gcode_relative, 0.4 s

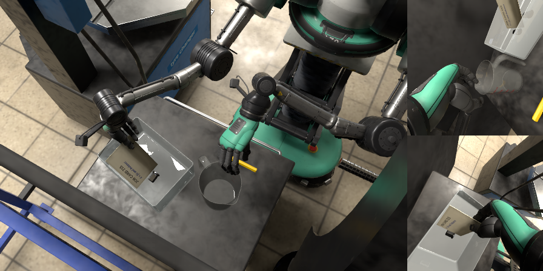R 618 -384 879, 8 50 -87, -19 -84 -50, 0, tips 15 43 124, 19 52 125, 5 54 125, -11 45 119, -27 51 109. L 533 -80 934, 33 39 -86, -88 46 -13, 36, tips 15 -21 124, 21 -72 125, 4 -72 125, -12 -73 122, -28 -75 109. Camera 830 8 1826, -33 -21 -92, -48 88 -3

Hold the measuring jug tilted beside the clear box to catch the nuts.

T1 M100 (thumb) 1.6 0.0 0.0
T1 M100 (ring) 0.0 -0.8 -1.3
T2 G91 G1 X-0.6 Y-6.4 Z-35.6 A-0.6 B-0.2 C0.0 S33.0
T2 M100 (thumb) 0.4 -0.8 0.0
T2 M100 (index) 0.0 0.3 0.0
T2 M100 (middle) 0.0 0.3 -0.1
